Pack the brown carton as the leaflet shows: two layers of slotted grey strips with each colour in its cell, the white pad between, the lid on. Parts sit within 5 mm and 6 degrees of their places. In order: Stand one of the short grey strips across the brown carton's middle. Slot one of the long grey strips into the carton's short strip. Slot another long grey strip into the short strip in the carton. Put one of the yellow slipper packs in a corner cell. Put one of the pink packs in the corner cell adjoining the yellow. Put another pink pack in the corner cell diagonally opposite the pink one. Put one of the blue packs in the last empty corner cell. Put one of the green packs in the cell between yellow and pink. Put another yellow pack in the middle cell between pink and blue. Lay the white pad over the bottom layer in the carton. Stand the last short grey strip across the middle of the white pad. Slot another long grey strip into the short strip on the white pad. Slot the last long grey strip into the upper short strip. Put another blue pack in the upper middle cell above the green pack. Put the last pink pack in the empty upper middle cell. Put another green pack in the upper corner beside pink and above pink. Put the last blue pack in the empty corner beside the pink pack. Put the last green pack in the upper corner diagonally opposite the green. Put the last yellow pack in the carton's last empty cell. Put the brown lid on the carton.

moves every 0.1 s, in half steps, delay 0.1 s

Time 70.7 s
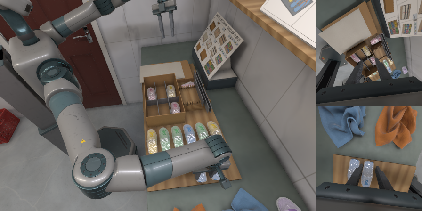C550 R537684301500600500401500488049e455601281 L507614477511592462594479475048e416571507

R498508501
hold
hold
hold
R498506501500500500504
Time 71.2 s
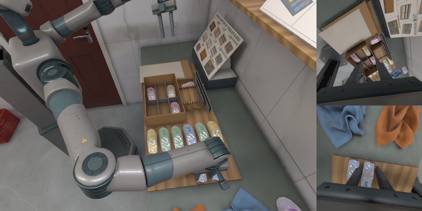C550 R537686301500600500401500488049e455601282 L507614477511592462594479475048e416571507

R498518501
R498532499
R498542499
R498546499
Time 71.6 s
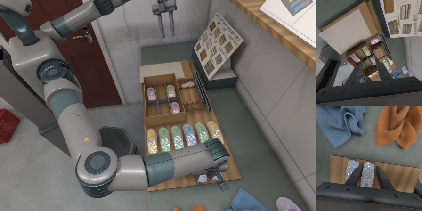C550 R537691301500600500401500488053e456601283 L507614477511592462594479475048e416571507

R496544501
R496534501
R496524499
R498512501
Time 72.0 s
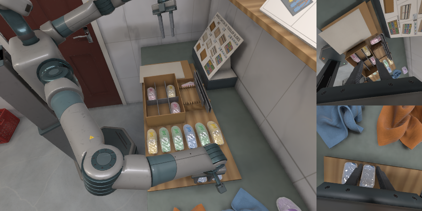C550 R537698301500600500401500488053e458601284 L507614477511592462594479475048e416571507

hold
hold
hold
R498496499500500500495
hold
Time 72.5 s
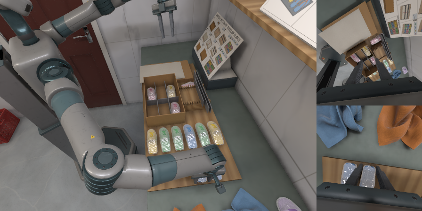C550 R537699301500600500401500488053e458602284 L507614477511592462594479475048e416571507

hold
R496498501500500500495
hold
R496498501500500500495
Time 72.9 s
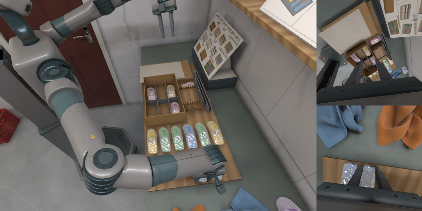C550 R537699301500600500401500488044e458602284 L507614477511592462594479475048e416571507

hold
R498498501500500500495
hold
R498498501500500500505
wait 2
R498482501
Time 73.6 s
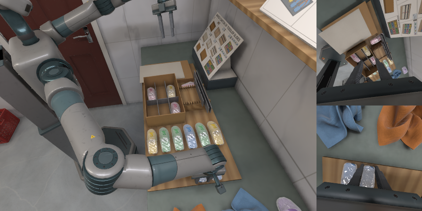C550 R537699301500600500401500488042e458602284 L507614477511592462594479475048e416571507

R498464501
R498428499
R496398501
R493372502
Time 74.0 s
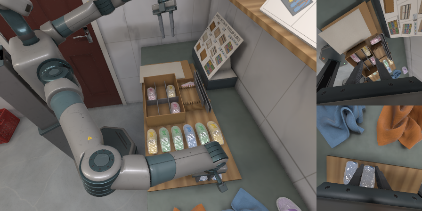C550 R537689301500600500401500488042e456601282 L507614477510592462594479475048e416571507

R489360511e486500490 Le508504488
R472366536
R454386564499502502500
R432424591497502503500
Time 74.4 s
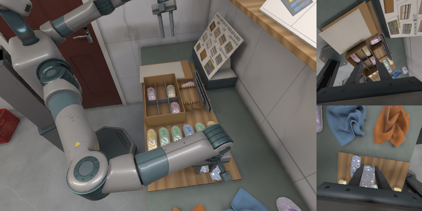C550 R533667306500600500401500489042e452601279 L507614477511592462594479475048e416571507

R418458611497502505500
R410484621496502507500
R408494626
R408498626498502506500
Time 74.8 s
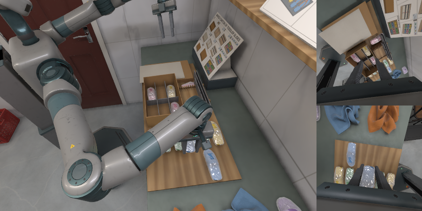C550 R520661326498600497401498490042e451600279 L507614477511592462594479475048e416571506

R406498626498500506500
R406498626498500508500
R406498626498502508500
R408500626498502508500
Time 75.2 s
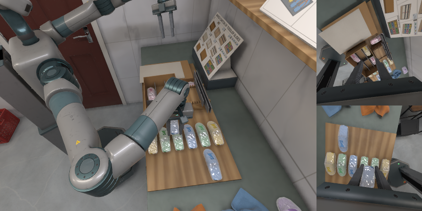C550 R506661345496600495401496490042e455599281 L507614477511592462594479475048e416571506

R407500628498502506500
R408500626498502506500
R410500621498502506500e577488575 Le505504491
R420506605
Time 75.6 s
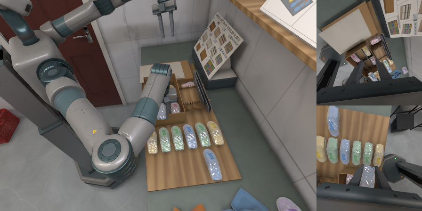C550 R489662370493599493401492492042e469598293 L507614477511592462594479475048e416571506

R436514584499500504500
R457522553
R476526527
R489518510
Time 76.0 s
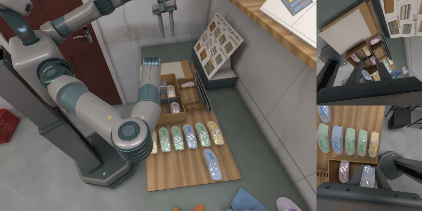C550 R481665381492599492401491492042e477597302 L507614477511592462595479475048e416571506

hold
hold
hold
hold
